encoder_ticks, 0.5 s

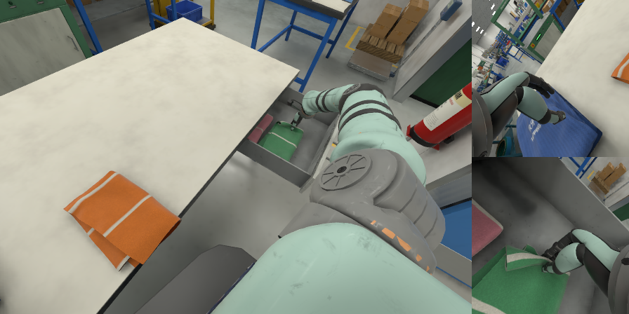R joints 40 79 -87 43 134 -30 49, 367 -724 670, 6 30 -95, 25 -93 -28, 4, tips 5 26 105, 19 41 105, 1 44 108. L joints 51 74 -18 139 104 -119 105, 430 239 1003, 0 0 -100, -100 0 0, 40, tips 13 -13 104, 18 -65 105, 3 -66 105. Torso joints 200. Base. Head -43 49. Camera 140 -54 1308, 34 -45 -83, -67 -73 12
2498,2943,1054,2532,3572,1710,2609,4,5,26,105,19,41,105,1,44,108,2628,2890,1840,3630,3235,699,3241,40,13,-13,104,18,-65,105,3,-66,105,200,0,0,2048,1559,2603

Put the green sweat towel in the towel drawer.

2504,2936,1042,2521,3554,1724,2620,0,13,27,104,19,53,106,3,56,108,2629,2889,1838,3629,3235,698,3242,40,13,-13,105,18,-66,106,3,-66,105,200,0,0,2048,1560,2603
